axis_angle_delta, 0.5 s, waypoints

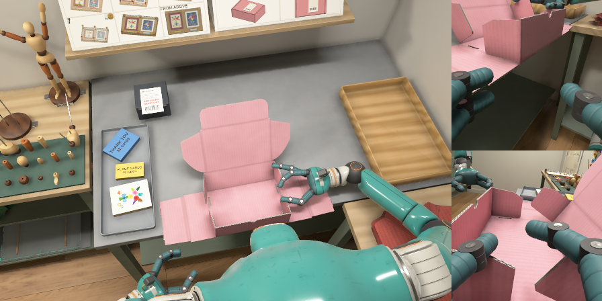R 377 -113 864, -1 100 -6, 98 2 17, 62, tips 0 -35 146, 12 7 146, -12 81 144. L 217 224 819, 50 -86 -14, -86 -50 1, 59, tips 0 39 145, 12 -37 147, -12 -37 147. Base. Camera -94 170 1944, 51 -11 -85, -20 -98 1

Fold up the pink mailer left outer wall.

right position: -0.5 0.0 -0.7; rotation: 0.01 1.00 0.02 0.5; gripper: 6.5; thumb: 0.0 -0.5 -0.1; index: 0.0 0.0 0.0; middle: 0.0 -0.4 0.2
left position: 0.0 0.0 0.0; gripper: 6.0; thumb: 0.0 0.0 0.0; index: 0.0 0.0 0.0; middle: 0.0 0.0 0.0
base: 0.0 0.0 0.0
